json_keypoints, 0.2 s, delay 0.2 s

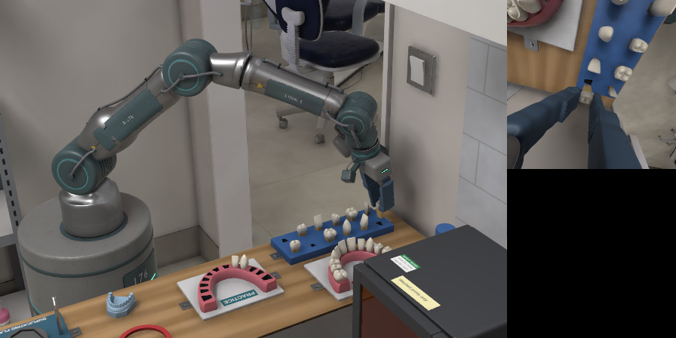R 736 163 66, 14 26 -95, -80 60 5, 19. Camera 1175 -1347 958, -40 80 -46, 90 43 -4
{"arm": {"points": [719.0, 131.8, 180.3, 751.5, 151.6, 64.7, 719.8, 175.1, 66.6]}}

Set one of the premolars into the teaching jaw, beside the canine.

{"arm": {"points": [690.5, 111.3, 223.0, 726.8, 128.1, 109.4, 712.4, 141.9, 108.6]}}
